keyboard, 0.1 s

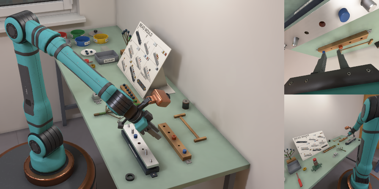R 75 957 1257, 68 73 9, -13 0 99, 34. Camera 1050, 1 52 85, 100 -1 0

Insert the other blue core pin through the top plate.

> d22 f4 s8 e1
